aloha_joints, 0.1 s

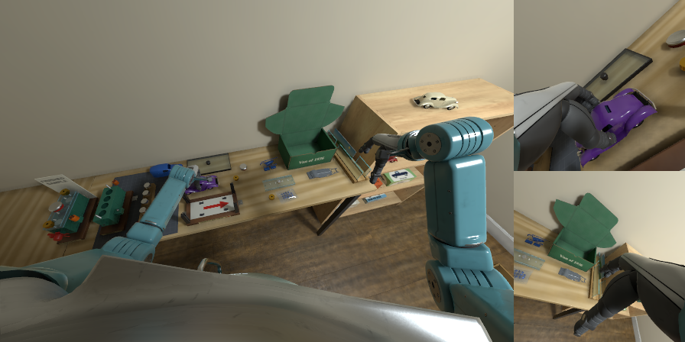R joints 26 26 -7 119 24 -100 19, 473 -276 1112, 0 0 -100, 100 0 0, 96, tips 15 -12 123, 21 106 124, 4 106 125. L joints 15 14 -6 72 -5 -52 34, 502 344 834, 0 0 -100, -91 -42 0, 44, tips 15 -14 124, 21 -73 125, 4 -72 125. Torso joints 463. Base. Head 8 53. Camera 100 10 1511, 60 8 -80, 14 -99 0
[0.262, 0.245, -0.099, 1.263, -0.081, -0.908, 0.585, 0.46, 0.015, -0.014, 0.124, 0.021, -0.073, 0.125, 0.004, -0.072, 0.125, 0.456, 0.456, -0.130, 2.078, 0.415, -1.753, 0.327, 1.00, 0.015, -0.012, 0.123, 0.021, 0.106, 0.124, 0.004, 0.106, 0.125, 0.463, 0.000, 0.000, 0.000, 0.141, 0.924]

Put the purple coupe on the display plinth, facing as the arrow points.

[0.263, 0.245, -0.099, 1.263, -0.080, -0.908, 0.585, 0.30, 0.016, -0.031, 0.122, 0.020, -0.061, 0.123, 0.004, -0.066, 0.123, 0.456, 0.456, -0.130, 2.078, 0.415, -1.753, 0.326, 1.00, 0.015, -0.012, 0.123, 0.021, 0.106, 0.124, 0.004, 0.106, 0.125, 0.463, 0.000, 0.000, 0.000, 0.141, 0.924]
